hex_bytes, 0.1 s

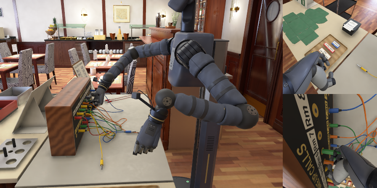R -325 451 1179, -59 12 -80, 5 99 11, 2, tips 16 35 106, 18 60 108, 7 43 68, -10 41 61, -22 40 54. L -10 446 716, -27 82 50, 31 -42 85, 11, tips 18 -29 107, 18 -66 107, 6 -43 74, -10 -41 66, -21 -39 60. Camera 635, 0 31 95, 100 -1 0

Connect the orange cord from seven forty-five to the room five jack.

800800801800800800DF68007EF8047FE80F8018008008008017FF80D800800800800800800800800800E28800800800800800800800800800800800800800800800
